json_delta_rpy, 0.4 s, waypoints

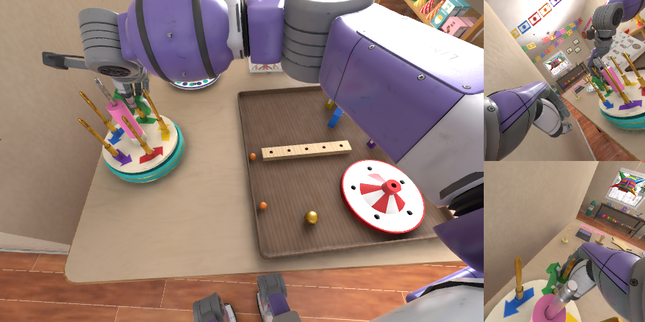R 622 118 863, 5 25 -97, 99 -14 2, 15, tips 15 32 124, 21 62 125, 4 61 125, -13 59 121. L 518 362 909, 43 -24 -87, -76 42 -50, 10, tips 15 -34 125, 21 -60 126, 4 -59 125, -12 -60 122. Base. Head -18 59. Camera 175 -21 1204, 48 -16 -86, -31 -95 0

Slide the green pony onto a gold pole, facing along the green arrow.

{"right": {"position": {"x": -2.3, "y": -7.6, "z": -4.2}, "rotation": {"roll": 0.0, "pitch": 0.0, "yaw": -6.9}, "grip": 0.00, "thumb": {"thumb_x": -0.8, "thumb_y": 20.2, "thumb_z": -7.0}, "index": {"index_x": -0.6, "index_y": -11.6, "index_z": -3.9}, "middle": {"middle_x": -0.2, "middle_y": -6.9, "middle_z": -3.2}, "ring": {"ring_x": 0.0, "ring_y": -3.5, "ring_z": -0.4}}, "left": {"position": {"x": 0.0, "y": 0.1, "z": -0.1}, "thumb": {"thumb_x": -0.1, "thumb_y": 0.3, "thumb_z": -0.2}, "index": {"index_x": 0.0, "index_y": -0.2, "index_z": 0.0}, "middle": {"middle_x": 0.0, "middle_y": -0.3, "middle_z": 0.0}, "ring": {"ring_x": 0.0, "ring_y": -0.4, "ring_z": 0.0}}, "base": {"forward": -0.1, "left": -0.1, "turn_left": 0.0}}
